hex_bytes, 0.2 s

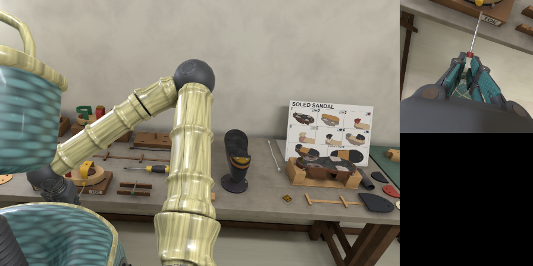R -388 724 617, 1 95 31, 100 -1 -1, 13. Base. Camera 787, 4 53 84, 100 -7 0

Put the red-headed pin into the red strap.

7EF5F8808800800800FFF800800800
